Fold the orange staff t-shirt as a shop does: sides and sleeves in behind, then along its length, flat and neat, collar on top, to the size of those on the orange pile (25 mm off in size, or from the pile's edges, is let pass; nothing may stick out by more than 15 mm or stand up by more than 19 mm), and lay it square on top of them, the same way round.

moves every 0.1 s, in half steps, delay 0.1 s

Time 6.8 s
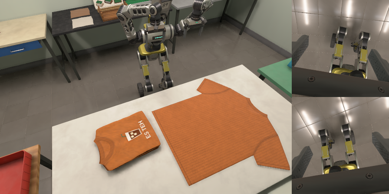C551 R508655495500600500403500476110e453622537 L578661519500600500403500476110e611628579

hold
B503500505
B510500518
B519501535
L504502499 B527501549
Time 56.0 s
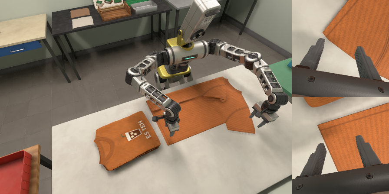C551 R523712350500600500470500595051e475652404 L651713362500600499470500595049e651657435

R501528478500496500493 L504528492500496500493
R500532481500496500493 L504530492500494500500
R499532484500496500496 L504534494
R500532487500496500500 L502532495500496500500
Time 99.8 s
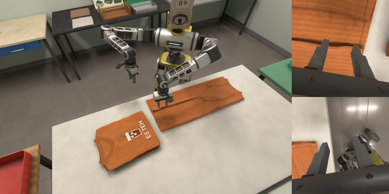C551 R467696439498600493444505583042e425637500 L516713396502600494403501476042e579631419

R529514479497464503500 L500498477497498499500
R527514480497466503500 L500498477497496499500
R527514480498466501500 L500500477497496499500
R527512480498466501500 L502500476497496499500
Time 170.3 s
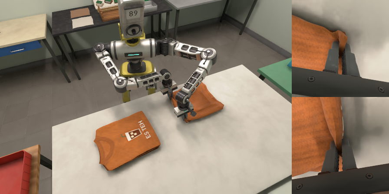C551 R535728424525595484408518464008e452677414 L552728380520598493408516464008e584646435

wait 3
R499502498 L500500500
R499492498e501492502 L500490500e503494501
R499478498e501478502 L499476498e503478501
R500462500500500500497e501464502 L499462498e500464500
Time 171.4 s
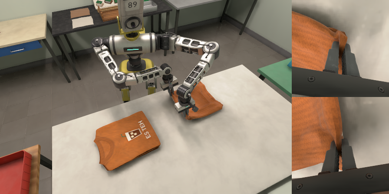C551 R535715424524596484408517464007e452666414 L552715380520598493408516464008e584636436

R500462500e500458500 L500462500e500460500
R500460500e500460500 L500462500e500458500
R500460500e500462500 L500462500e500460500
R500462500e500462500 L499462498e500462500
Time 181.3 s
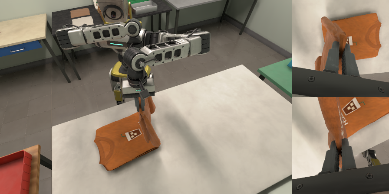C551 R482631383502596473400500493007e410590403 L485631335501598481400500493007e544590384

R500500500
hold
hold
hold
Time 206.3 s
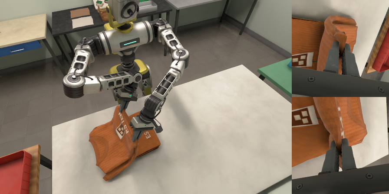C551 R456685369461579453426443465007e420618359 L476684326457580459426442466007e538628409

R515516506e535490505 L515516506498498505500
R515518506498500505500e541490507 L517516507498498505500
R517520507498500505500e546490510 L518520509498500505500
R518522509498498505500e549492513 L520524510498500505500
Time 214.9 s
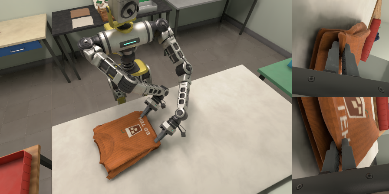C551 R482719380435546440456412480007e467648389 L502719338430547446457412479007e551669435

hold
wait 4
R503500501 L503502501501500497500
R503496501501500497500 L503498501
R503492501502500495500 L503492501503500497500
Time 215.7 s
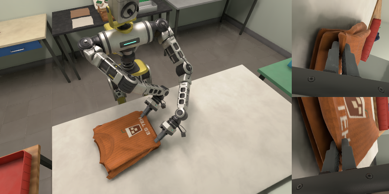C551 R482719380435547440456412479007e467648388 L502719338431547446457412479007e552668435

R500488500 L503488501
R499488498501500497500 L500488500501500497500
R500490500 L500492500501500497500
L500494500
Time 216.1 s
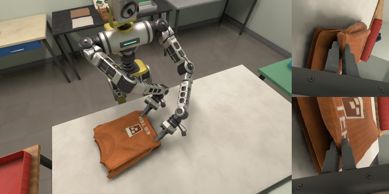C551 R482717380436549440454414478007e467646387 L503717338432549446455414478007e553667435

hold
hold
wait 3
R503498501501500497523 L503498501501500497523e507488495
R505498502502500495500 L504498501502500495500e511484494
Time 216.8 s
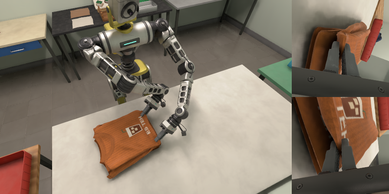C551 R482716380436549441454414478010e467645386 L503716338432550447454414478007e554666435

R508500504504500492500 L507498502502500493500
R508502504504500492500 L508502506504500492500
R510502503504500492500 L510502505504500492500
R510502505504500492500 L510502505504500492500
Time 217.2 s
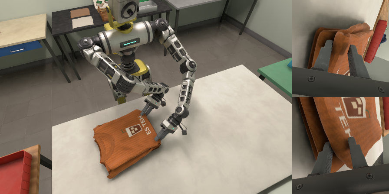C551 R484716381439554442450417476030e466644385 L504716339435555448450417476030e557663434

R510502505504500492500 L513504506504500492500
R513502506504500492500 L515504506504500492500
R513502506504500492500 L513504506506500492500
R515500506505500490500 L513500506505500490500
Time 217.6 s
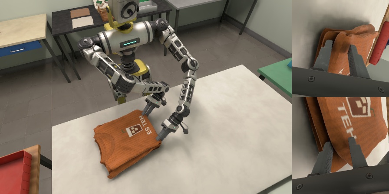C551 R486717382442559443445421474030e466643385 L507717340438560449445421474030e559661434

R515500507505500490500 L513500508505500490500
R516500509505500490500 L515498507505500490500
R516500509506500487500 L515498507506500487500
R515498507506500487500 L515498507506500487500
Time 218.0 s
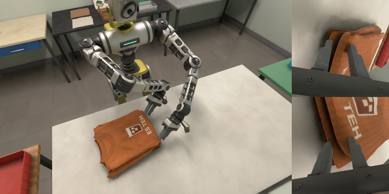C551 R490717384447565446439426471030e466642384 L510717341443567451439426470030e561656433

R513498506505500490500 L513498506505500490500
R512496504505500490500 L513498506505500490500
R507496502504500492500 L510494503504500492500
R503494501504500492500 L505492502504500492500
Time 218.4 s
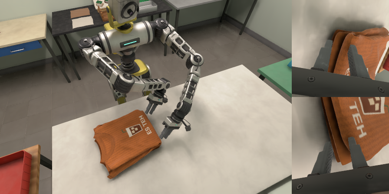C551 R492716385453572448433433468030e465640382 L513716343449573454433433468030e563652432

R503490503504500492500 L503490501504500492500
R503486501504500494500 L501488502504500494500
R503484501502500495500 L500484500502502495500e504476492
R503484501502500495500 L503484501502502495500
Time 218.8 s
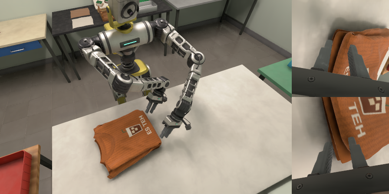C551 R493713386457575450430437466030e463638380 L513714343453576456430437466030e564648431

R500484500 L500482500502500495500
R500482500501502497500 L501482502
R500482500501500496500 L500482500501500497500
R500484500501500497500 L502484499501500497500
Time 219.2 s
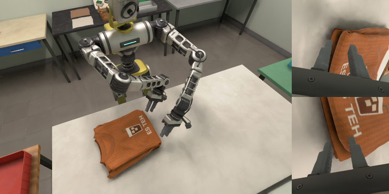C551 R493710386459577452428440466030e462636378 L514710343455578457428440465030e565643429

R500484500501500497500 L499484498501500497500
R502486499 L500486500
hold
hold
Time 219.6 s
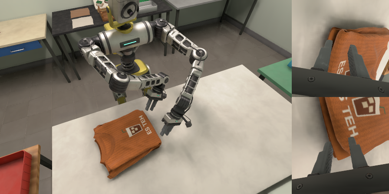C551 R493706386460578452427441465030e461633376 L514707343456579458427441465030e566641429

L500500500
R498500501
hold
R500498500500500500540 L500498500500502500540
R501494502501504497540 L498494501499506498540
R499486504500508494540 L497488503498512494540
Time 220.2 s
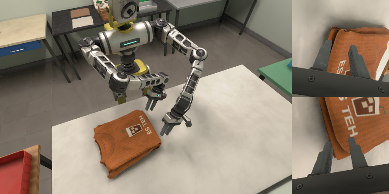C551 R493706386460578452427441465053e460633376 L514706343456579458427441466062e566641429

R498482505499512492540 L497482503499516492540
R498480505499512492536e493482492 L497480503499518492500
R498480505501512489500e495476493 L497478503499520492500
R498478507501514489500e493474492 L497476503499520492500
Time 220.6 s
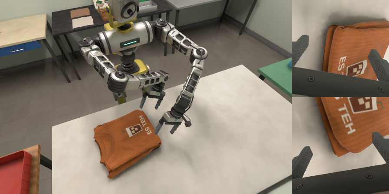C551 R493703387461580455421445471110e459631375 L513703344456581462421445474110e566639428

R498476507501516489500e490476491 L497476503499522492500
R498474507501516489500e490470491 L497476503499524490500
R498472507500516487500e493464492 L497472503496524489500
R499472509499518485500e489468493 L498470505498526488500
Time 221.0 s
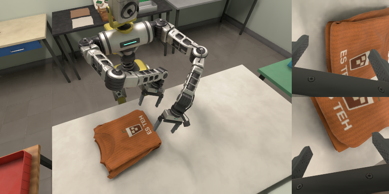C551 R493697388464584460413454481110e457623373 L512697345456584470413451491110e565635426

R499470509499520485500e489476493 L498470505498528488500
R497470510502520487500 L495470504498528488500
R496466508501520485500 L497466503498530488500
R497468510499520485500 L498466505498530488500
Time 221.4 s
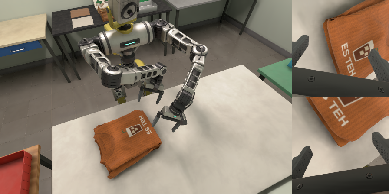C551 R492691390467587464408462493110e454619371 L512691346458587476409458508110e563632424

R499466509499520485500 L496466506498530488500e486472484
R499466511501522485500 L498466505497532486500
R497464510500522483500 L497466503497532486500
R497464510499522484500 L497464503497532486500
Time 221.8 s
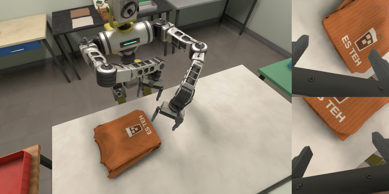C551 R492684392473591469404474508110e450615369 L511683347462591484410468530110e561626421

R499464509499522484500 L498462505497532486500
R499464509500522483500 L498464505499532485500
R499464509500522483500 L497464503499534485500
R497464510500522483500 L497464503497534486500
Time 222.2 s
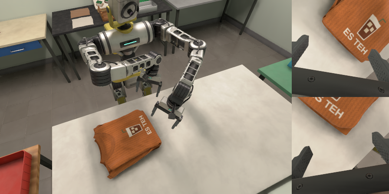C551 R491675395481594473404488526110e445610367 L510675348470595492419479555110e556620418

R499464511500522483500 L499464504497532486500
R499464511501522485500 L499464504497532486500
R499466509501520485500 L499464503497532486500e480468492
R498466507499520485500 L499466503498530488500
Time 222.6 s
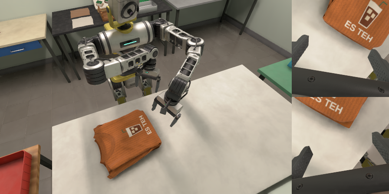C551 R491668397488596476408498540110e441607366 L510667349477597496432487572110e553616416

R499466509499520485500 L499466503498528488500
R499468509499520485500 L499468503498528488500
R500470506499518485500 L499468503498528488500
R500470506500518487500 L498470501498526488500
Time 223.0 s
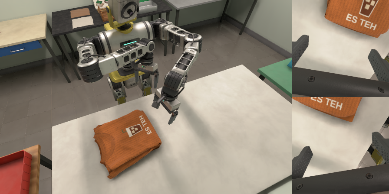C551 R491659399496597477417510555110e437602365 L510659349487599499451494587110e548609415

R498470507500518487500 L498472501498524488500
R498472505500516487500 L499474503499524490500
R499474504500514487500 L499474503497524492500
R499476504501514489500 L500476500497522492500
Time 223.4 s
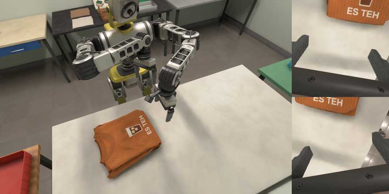C551 R491654400502597477425517564110e435600365 L510654349494600499466499594110e545606414

R500478506501514491500 L500478500499520490500
R499480504501512491500 L498480501499518492500
R499482503499510492500 L498482501500516494500
R499484504499510492500 L501484502498514494500
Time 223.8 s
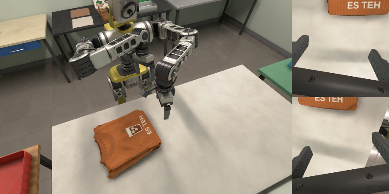C551 R490648401508597476434523572110e432597366 L509648350500600498482502598110e543603414

R501490502 L501490502499508496500
hold
hold
hold
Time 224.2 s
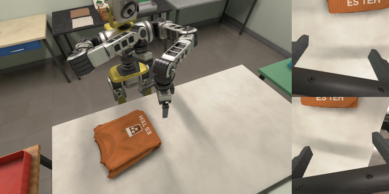C551 R490646401510597476438525574110e432596366 L509646350503600498487503599110e542602414

B500500501
B501500508
B501500522
B502500539
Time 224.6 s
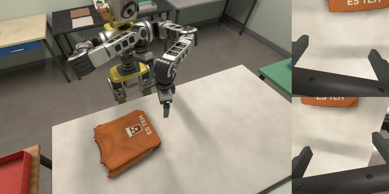C551 R491646402510597476436525573110e433596366 L511646351503600498486503599110e543602414

R503500503 L504500501 B503500552
B504500562
L503500501 B505500567
B505500569
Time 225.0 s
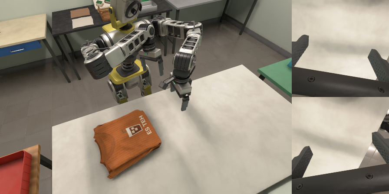C551 R505646408514597478424525560110e455596361 L534647361503600498467503594110e553602431

B504501566
B503501559
B503500549
B502500536
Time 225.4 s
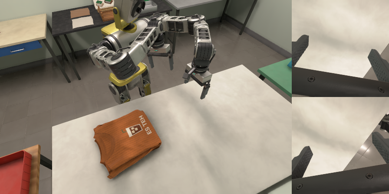C551 R515646415518597481415525546110e471596361 L552647374503600499452503588110e558602444

L497500497 B501500520
R497500499
L497500497
hold
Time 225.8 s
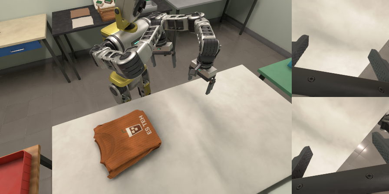C551 R517646418519597482413525542110e479596361 L556646379503600499447503585110e560602451

hold
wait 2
L500500500
hold
hold
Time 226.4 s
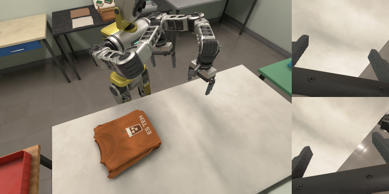C551 R517646418519597482413525542110e479596361 L556647378503600499447503585110e559602450

R492504488500498500492
R483508476501496502500
R479510469501494502492
R478512467499494503500
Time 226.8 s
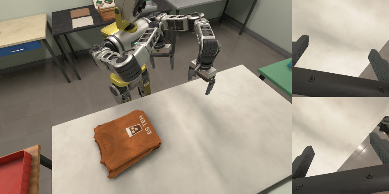C551 R515648414518597483412524540095e476597359 L556647378503600499447503585110e560602450

R477512465499492504495
R474514462499492504500
R474514460499492504500
R473514459499492503500
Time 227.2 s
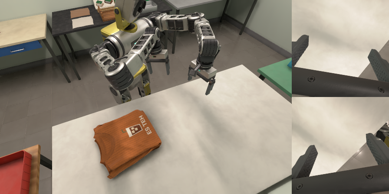C551 R509651405517597483408522534090e466602351 L556647378503600499447503585110e560602450

R472516455499492504500
R471518453499492504500
R470518451499490504500
R470520451499490504500
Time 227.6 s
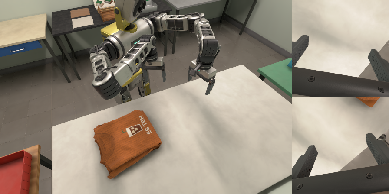C551 R503654397516598484406520529090e457606346 L556647378503600499447503585110e560602450

R470520449499490504500
R469522447499490504500
R468522445499490504500
R468522443499488504500
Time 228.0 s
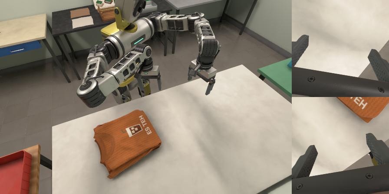C551 R496659384513598485403516520090e438613341 L556647378503600499447503585110e560602450

R469524441499488504500e422518500
R469526441499488504500
R469526441500488506500
R470526438500488506500
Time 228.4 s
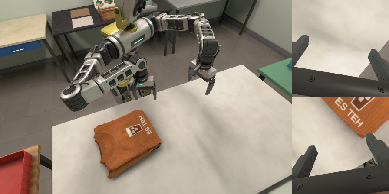C551 R490664372512598486402513512090e425616341 L556647378503600499447503585110e560602450

R472528438499488504500
R470528438498488505500
R470528438498488505500
R472528438499486504500
